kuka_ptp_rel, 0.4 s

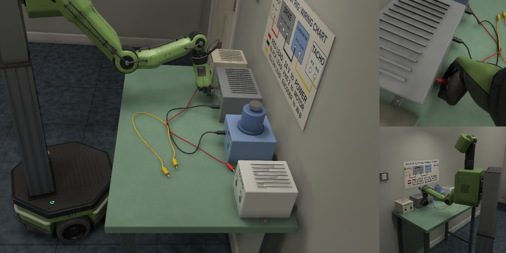R joints 33 14 75 -98 110, 611 -305 33, 40 35 -85, -28 -84 -47, 0, tips 17 37 105, 19 59 107, 6 44 66, -10 41 58. Torso joints 721. Base. Camera -40 -1515 857, 35 72 -60, 92 -37 9

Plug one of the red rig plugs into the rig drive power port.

PTP_REL {A1 0.17, A2 -0.07, A3 -0.21, A4 0.25, A5 0.18}
SET_middle({middle_x 0.0, middle_y 1.0, middle_z -1.5})
SET_base({forward -0.3, left 0.0, turn_left -0.04})
